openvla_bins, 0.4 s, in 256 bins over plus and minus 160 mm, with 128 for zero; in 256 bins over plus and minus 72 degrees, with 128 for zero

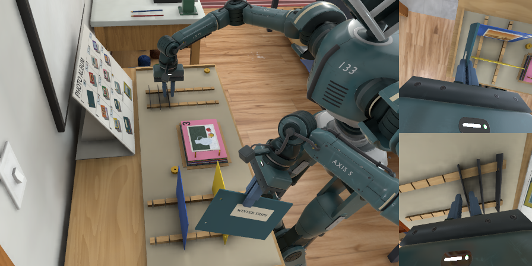R -122 -156 1369, -6 71 70, -98 8 -16, 18. L 109 150 785, -40 77 50, -16 -59 79, 3. Base. Camera 884, 5 -72 -70

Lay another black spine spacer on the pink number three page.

128 128 128 128 128 128 0 128 128 128 128 128 128 1 128 128 128
